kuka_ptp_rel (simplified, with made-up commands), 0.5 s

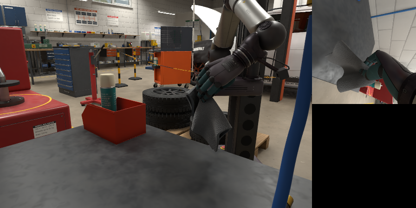R joints -84 48 3 68 -55 73 53, 261 548 196, 38 -53 -76, 76 64 -7, 0, tips 17 42 124, 19 57 126, 5 54 125, -13 49 122, -28 50 109. Torso joints 480. Camera 430 1182 346, -3 -97 -26, -100 3 0

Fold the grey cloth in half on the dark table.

SET_thumb({thumb_x -0.4, thumb_y -3.5, thumb_z 2.9})
SET_index({index_x -0.5, index_y 2.0, index_z 1.9})
